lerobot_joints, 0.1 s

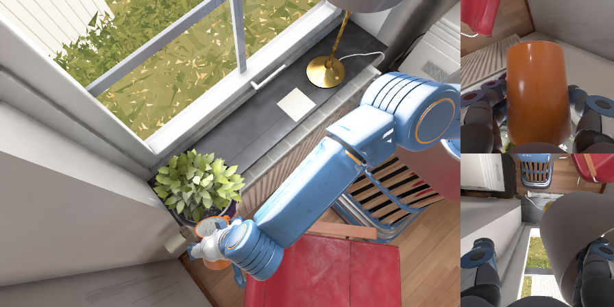R joints -37 37 2 47 -18 108 -54, 447 31 518, 0 0 -100, 0 100 0, 115, tips 0 -72 116, 15 70 118, -15 70 118. L joints 42 45 -61 64 -116 -59 -32, 267 785 206, 34 26 -90, 24 91 35, 70, tips 0 48 116, 14 -45 117, -16 -45 117. Torso joints 310. Camera 194 719 862, 30 -14 -94, -65 -76 -10
{"right_j1.pos": -37.4, "right_j2.pos": 37.2, "right_j3.pos": 2.5, "right_j4.pos": 47.3, "right_j5.pos": -17.6, "right_j6.pos": 107.9, "right_j7.pos": -54.0, "right_grip.pos": 100, "right_thumb_x.pos": 0.0, "right_thumb_y.pos": -71.6, "right_thumb_z.pos": 115.8, "right_index_x.pos": 15.1, "right_index_y.pos": 70.2, "right_index_z.pos": 117.5, "right_middle_x.pos": -15.3, "right_middle_y.pos": 70.2, "right_middle_z.pos": 117.5, "left_j1.pos": 42.1, "left_j2.pos": 44.6, "left_j3.pos": -61.2, "left_j4.pos": 63.8, "left_j5.pos": -115.9, "left_j6.pos": -58.6, "left_j7.pos": -32.3, "left_grip.pos": 61, "left_thumb_x.pos": 0.0, "left_thumb_y.pos": 47.7, "left_thumb_z.pos": 115.7, "left_index_x.pos": 14.2, "left_index_y.pos": -45.0, "left_index_z.pos": 117.1, "left_middle_x.pos": -16.4, "left_middle_y.pos": -45.1, "left_middle_z.pos": 116.7, "t1.pos": 310.4}

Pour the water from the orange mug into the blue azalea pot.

{"right_j1.pos": -37.4, "right_j2.pos": 37.1, "right_j3.pos": 2.5, "right_j4.pos": 47.4, "right_j5.pos": -17.7, "right_j6.pos": 107.8, "right_j7.pos": -54.0, "right_grip.pos": 100, "right_thumb_x.pos": 0.0, "right_thumb_y.pos": -71.6, "right_thumb_z.pos": 115.8, "right_index_x.pos": 15.1, "right_index_y.pos": 70.2, "right_index_z.pos": 117.5, "right_middle_x.pos": -15.3, "right_middle_y.pos": 70.2, "right_middle_z.pos": 117.5, "left_j1.pos": 51.2, "left_j2.pos": 45.2, "left_j3.pos": -52.9, "left_j4.pos": 64.0, "left_j5.pos": -107.3, "left_j6.pos": -64.0, "left_j7.pos": -37.1, "left_grip.pos": 48, "left_thumb_x.pos": 0.0, "left_thumb_y.pos": 31.2, "left_thumb_z.pos": 113.3, "left_index_x.pos": 14.5, "left_index_y.pos": -29.5, "left_index_z.pos": 114.9, "left_middle_x.pos": -14.4, "left_middle_y.pos": -30.3, "left_middle_z.pos": 114.3, "t1.pos": 310.4}
